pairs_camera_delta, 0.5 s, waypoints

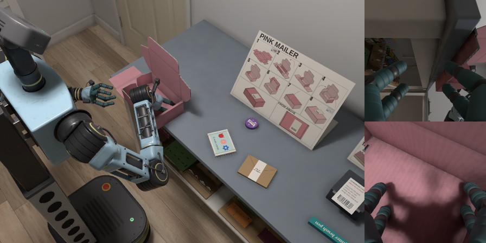R -97 -72 1507, 25 12 96, 92 30 -27, 104, tips 19 -60 131, 19 60 131, -19 60 131, -19 -60 130. L -336 -122 1657, 100 4 -8, -4 -60 -80, 50, tips 18 33 131, 19 -33 131, -19 -33 131, -19 33 131. Base. Camera 1981, -4 -60 -80

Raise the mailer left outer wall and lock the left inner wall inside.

R: position x=+0 y=+4 z=+4 rotation rx=-0.1 ry=-0.2 rz=+0.0 grip=+1 thumb thumb_x=+0 thumb_y=+0 thumb_z=+0 index index_x=+0 index_y=+0 index_z=+1 middle middle_x=+0 middle_y=-1 middle_z=+0 ring ring_x=+0 ring_y=-2 ring_z=+1 | L: position x=+11 y=-8 z=+3 rotation rx=+0.4 ry=+0.0 rz=+0.1 grip=+1 index index_x=+0 index_y=+0 index_z=+0 middle middle_x=+0 middle_y=-1 middle_z=+0 ring ring_x=+0 ring_y=+0 ring_z=+0 | base forward=+0 left=+0 turn_left=+0.0
